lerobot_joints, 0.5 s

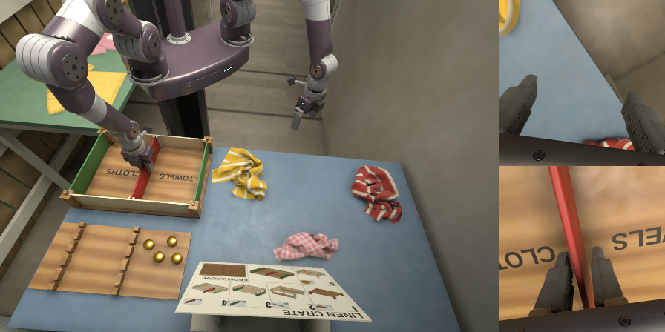R joints 58 38 54 109 1 -22 -13, 161 -350 862, 0 0 -100, 71 71 0, 24. L joints 1 28 31 91 0 30 -1, 454 196 1022, 0 0 -100, 0 100 0, 94. Torso joints 845. Base. Camera 767 -408 1644, -38 40 -83, 66 75 6
{"right_j1.pos": 57.7, "right_j2.pos": 38.5, "right_j3.pos": 54.4, "right_j4.pos": 108.6, "right_j5.pos": 0.7, "right_j6.pos": -21.6, "right_j7.pos": -13.2, "right_grip.pos": 25, "left_j1.pos": 1.1, "left_j2.pos": 27.5, "left_j3.pos": 31.0, "left_j4.pos": 91.3, "left_j5.pos": -0.1, "left_j6.pos": 30.2, "left_j7.pos": -1.0, "left_grip.pos": 100, "t1.pos": 845.3, "forward.pos": 0.0, "left.pos": 0.0, "turn_left.pos": 0.0}

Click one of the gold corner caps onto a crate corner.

{"right_j1.pos": 57.9, "right_j2.pos": 29.1, "right_j3.pos": 51.9, "right_j4.pos": 117.0, "right_j5.pos": 0.8, "right_j6.pos": -18.0, "right_j7.pos": -13.5, "right_grip.pos": 25, "left_j1.pos": 1.1, "left_j2.pos": 27.5, "left_j3.pos": 31.0, "left_j4.pos": 91.3, "left_j5.pos": -0.1, "left_j6.pos": 30.2, "left_j7.pos": -1.0, "left_grip.pos": 100, "t1.pos": 845.2, "forward.pos": 0.0, "left.pos": 0.3, "turn_left.pos": 0.0}
